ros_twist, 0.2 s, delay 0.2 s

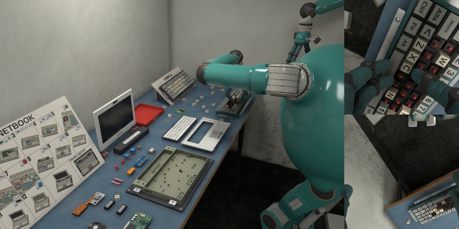R 290 -231 263, 0 0 -100, 0 100 0, 126, tips 0 -75 146, 12 74 147, -12 74 147. L 467 -16 50, -8 -9 -99, 62 78 -12, 23, tips 0 21 145, 12 -22 147, -12 -17 146. Base. Camera -483 1072 710, 72 -51 -46, -58 -81 -2

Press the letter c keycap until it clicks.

right_twist: {linear: {x: 0.000, y: 0.000, z: 0.000}, angular: {x: 0.00, y: 0.00, z: 0.00}}
right_gripper: {position: 0.126}
right_thumb: {thumb_x: 0.000, thumb_y: 0.000, thumb_z: 0.000}
right_index: {index_x: 0.000, index_y: 0.000, index_z: 0.000}
right_middle: {middle_x: 0.000, middle_y: 0.000, middle_z: 0.000}
left_twist: {linear: {x: 0.000, y: 0.000, z: 0.000}, angular: {x: 0.00, y: 0.00, z: 0.00}}
left_gripper: {position: 0.024}
left_thumb: {thumb_x: 0.000, thumb_y: 0.000, thumb_z: 0.000}
left_index: {index_x: 0.000, index_y: 0.000, index_z: 0.000}
left_middle: {middle_x: 0.000, middle_y: 0.000, middle_z: 0.000}
cmd_vel: {linear: {x: 0.000, y: 0.000}, angular: {z: 0.00}}
